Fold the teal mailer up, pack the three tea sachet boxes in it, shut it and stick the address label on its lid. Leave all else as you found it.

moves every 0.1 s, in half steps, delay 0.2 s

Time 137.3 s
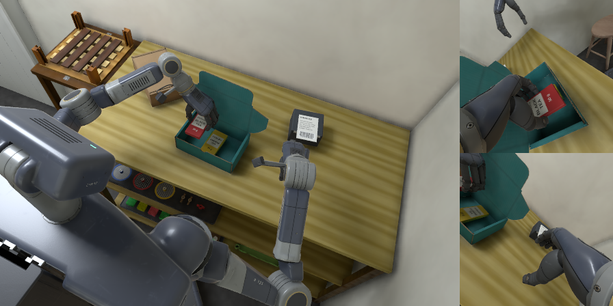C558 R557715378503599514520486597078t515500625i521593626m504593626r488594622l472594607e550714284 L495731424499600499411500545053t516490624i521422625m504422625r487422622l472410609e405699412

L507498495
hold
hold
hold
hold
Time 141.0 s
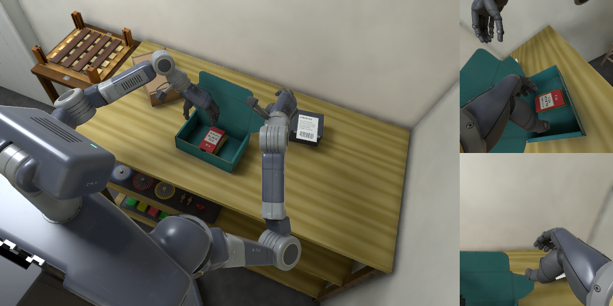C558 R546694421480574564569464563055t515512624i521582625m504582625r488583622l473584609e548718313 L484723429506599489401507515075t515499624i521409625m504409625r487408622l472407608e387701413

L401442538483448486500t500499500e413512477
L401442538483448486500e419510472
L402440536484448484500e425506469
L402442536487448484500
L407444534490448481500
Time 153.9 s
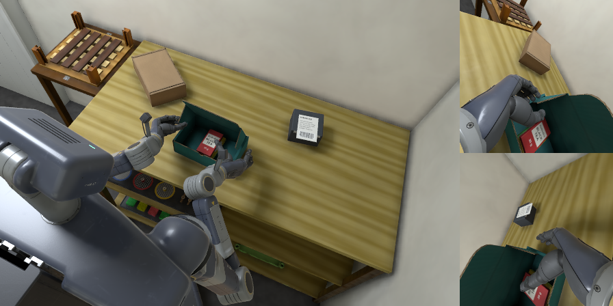C558 R519725396495536593594533492096t515488623i521605624m504606625r488607622l472604602e522743294 L472727423579532552561464429028t515475624i521432625m504431625r488431621l472429609e386745372

R556472455471478460500e568446455 L452474502507510529500
R554470472471474460500e569438458 L440474510513514537500
R547470500474468463500e569430474 L436474512514518540500
R542472522474464463500e567424488 L444468511512522539500
R538474532474462465500e565418497 L464464506511528537500
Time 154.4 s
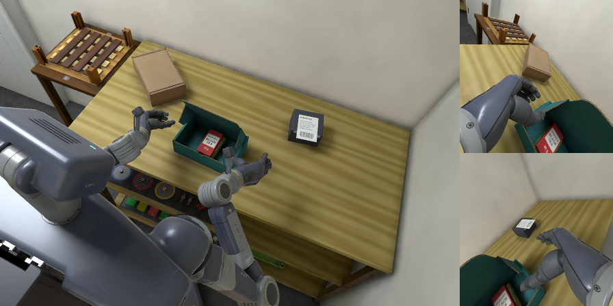C558 R532717387494559581600501507096t515487623i521605624m504606625r488607622l472604602e540727285 L459720423573549547561484422028t515475624i521432625m504431625r488431621l472429609e379743376

R536474538474460465500 L482458503507532535500
R536474538474458465500 L494452501504536532500
R535474537476460467500 L500450497502538533500e493436575
R535474537476460467500 L501450496502538533500e494432570
R529480537477458468500 L502452494503538531500e499432561
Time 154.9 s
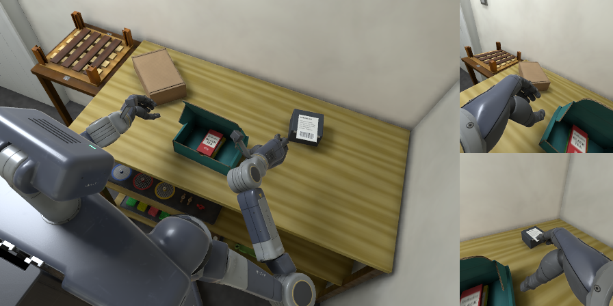C558 R543711395490580559585476546096t515488623i521605624m504606625r488607622l472604602e555704285 L453710424565569531536507407028t515475624i521432625m504431625r488431621l472429609e374730392

R522490536480456471500 L502452494503538531500e501432555
R512506533483452473500 L513454487501538530500e512432551
R503520534486448476500 L532458477498538524500e516420550
R497528534488446480500 L553464461495536519500e520406551
R496532533490446481500 L571470449491534514500e527396546
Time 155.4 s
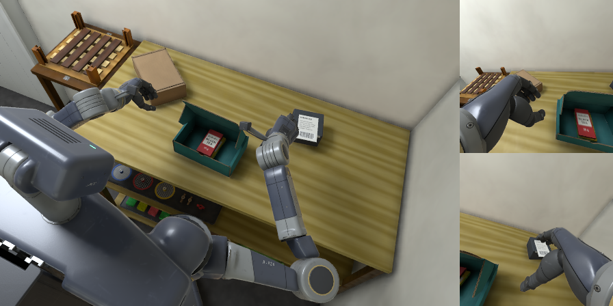C558 R549710405494592539549469581096t515488623i521605624m504606625r488607622l472604602e560687289 L455698421550586511498514401028t515475624i521432625m504431625r488431621l472429609e376710408

R496532533490446481500 L582472446488532511500e542406537
R495530535490446481500 L583472444487532510500e569434523
R492530535490444481500 L584474443488534511500e582454514
R492530535490444481500 L584474445488534511500
R487530534490444481500 L581478450486530514500
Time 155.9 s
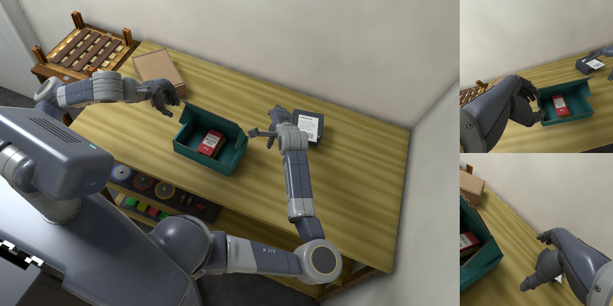C558 R549719415494597525497475597096t515487623i521605624m504606625r488607622l472604602e561686301 L475690407537592489465503406028t515475624i521432625m504431625r488431621l472429609e391688416

R479534535488444483500 L574484458485522521500e580442494
R466534537490444484500 L565492468484514531500
R454534540490444487500 L558498480484506538500e577416476
R447536539491444490500 L555504484483502543500e575410466
R445538538491442490500 L554506488481500544500e588424451
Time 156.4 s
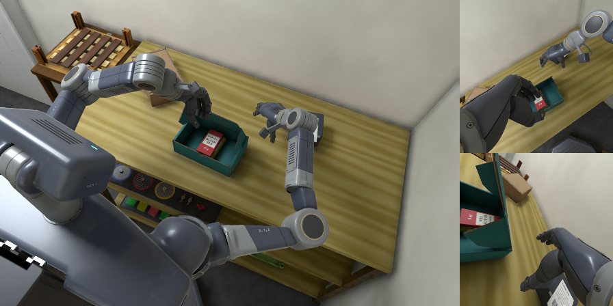C558 R544728425498599513445489583096t515487623i521605624m504606625r488607622l472604602e556690325 L495686395512594469448479417028t515475624i521432625m504431625r488431621l472429609e415670413

R451534534492448491500 L547506490484500538500e590454445
R463524526494462492500 L535502493489500529500
R477512515495476493500 L519502495493498518500
R488504505 L505500497
L497498497502500501500
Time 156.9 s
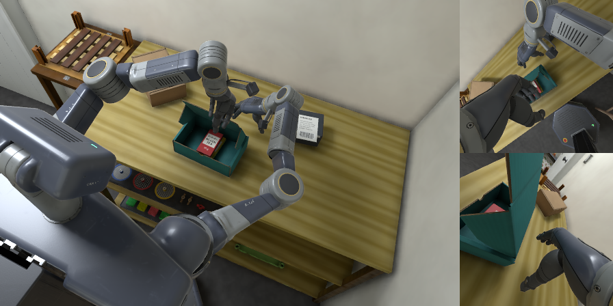C558 R532737434502600504414499551096t515487623i521605624m504606625r488607622l472604602e543688346 L507688391478587456460451423028t515475624i521432625m504431625r488431621l472429609e435658400

L496498499
hold
hold
hold
hold
